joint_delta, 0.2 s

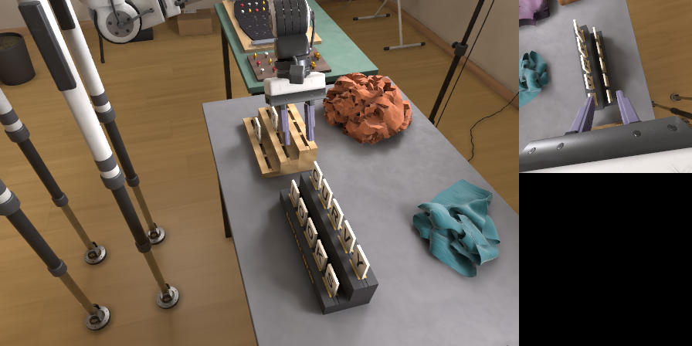R joints -8 98 83 111 84 68 -9, 534 -436 238, -4 -42 -90, -99 11 0, 39. Torso joints 637. Base. Camera 270 -933 710, 24 65 -72, 94 -34 0

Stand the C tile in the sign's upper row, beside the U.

R506517489542497502446540 B500500500
